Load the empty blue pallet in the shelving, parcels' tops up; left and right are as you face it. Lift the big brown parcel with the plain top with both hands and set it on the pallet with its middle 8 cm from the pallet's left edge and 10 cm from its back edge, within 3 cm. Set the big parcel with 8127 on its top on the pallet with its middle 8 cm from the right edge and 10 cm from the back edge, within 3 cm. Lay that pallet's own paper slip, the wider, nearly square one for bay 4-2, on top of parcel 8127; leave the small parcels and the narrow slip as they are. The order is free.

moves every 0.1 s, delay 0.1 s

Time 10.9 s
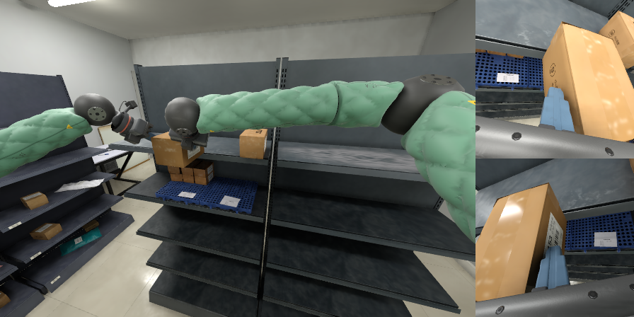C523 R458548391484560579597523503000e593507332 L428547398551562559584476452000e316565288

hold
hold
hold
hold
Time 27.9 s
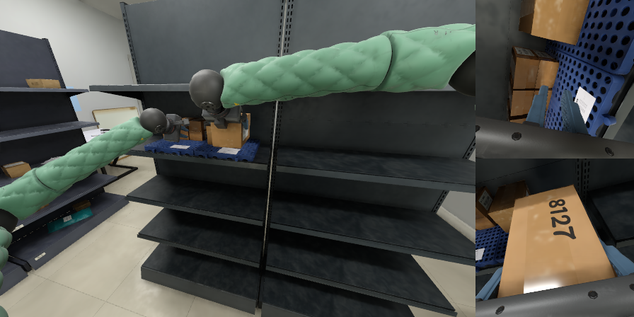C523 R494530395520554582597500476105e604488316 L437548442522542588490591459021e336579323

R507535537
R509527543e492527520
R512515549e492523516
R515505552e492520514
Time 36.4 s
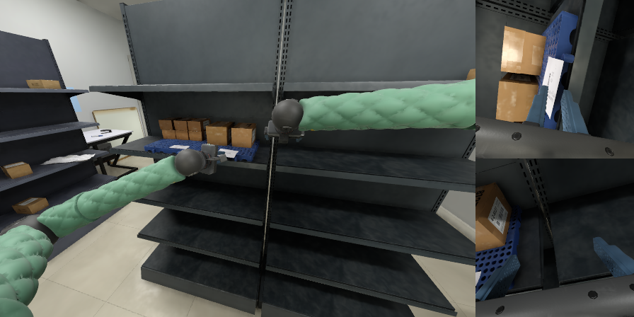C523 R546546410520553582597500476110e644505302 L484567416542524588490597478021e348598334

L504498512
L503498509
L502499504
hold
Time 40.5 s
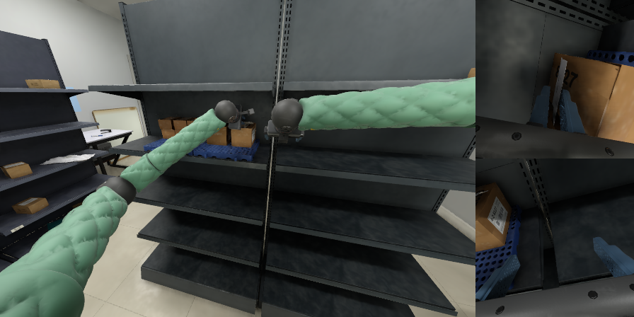C523 R546546410520553582597500476110e643504301 L507536463535531588489595471016e391583366

L487495447
L488496447499500501500
L489496448497500501500
L491496453496500502500
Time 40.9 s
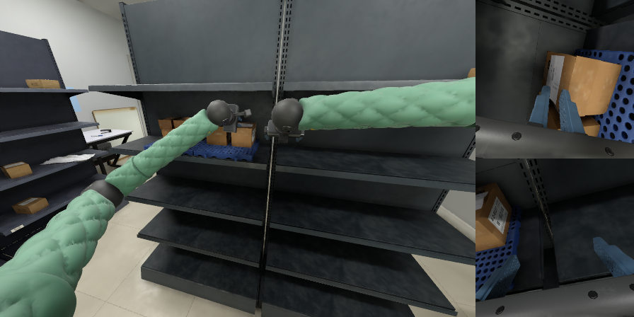C523 R546545410520553582597500476110e644504301 L502535445535531589489595471016e382584362

L492496460496500502500
L493496467497500501540
L495497474498500501540
L496498480498500501540
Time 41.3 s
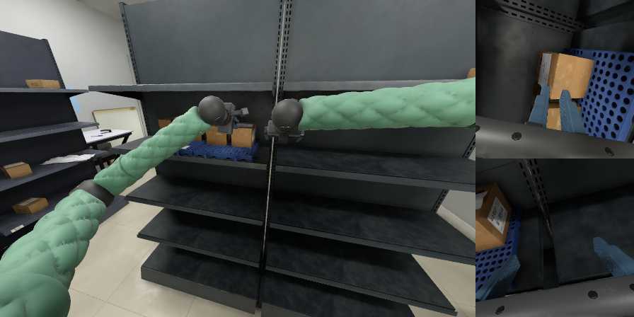C523 R546546410520553582597500476110e644504301 L498534428534536587487593467017e376582359

L499498488499500500540
L500498495499500500540
L502499498500500500540
L501498499
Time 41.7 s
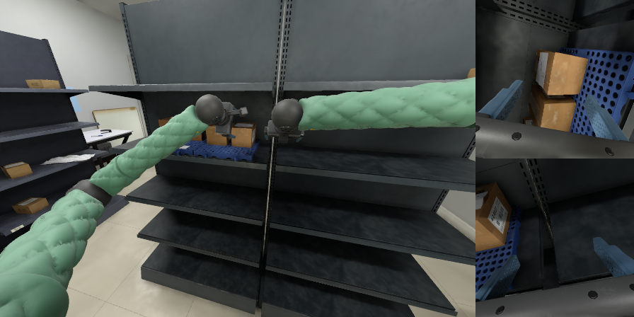C523 R546546410520553582597500476110e644504301 L497534423534538586487593465102e375581359

hold
hold
hold
hold
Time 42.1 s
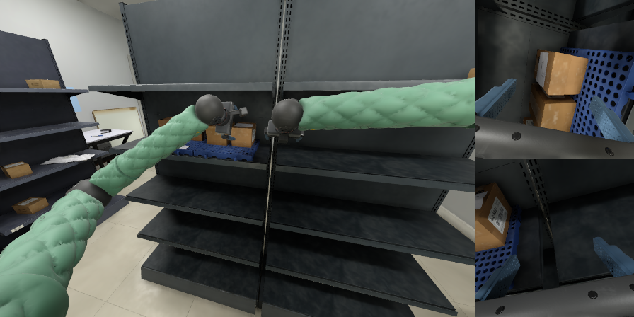C523 R546546410520553582597500476110e644504301 L497534423534537586487593465110e375581358

hold
hold
hold
hold
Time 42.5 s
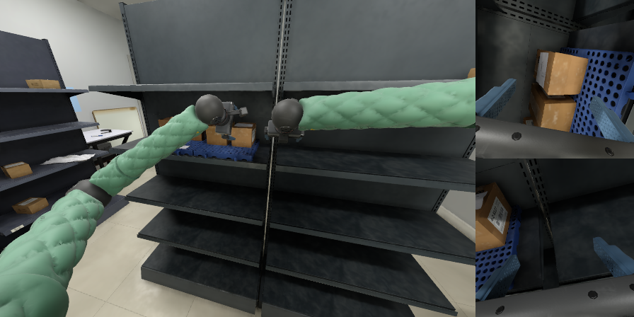C523 R546546410520553582597500476110e644504301 L497534423534537586487593465110e375581358

hold
hold
hold
hold
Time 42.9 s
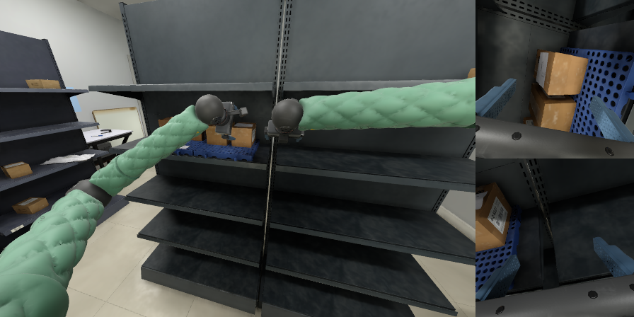C523 R546546410520553582597500476110e644504301 L497534423534537586487593465110e375581358

done
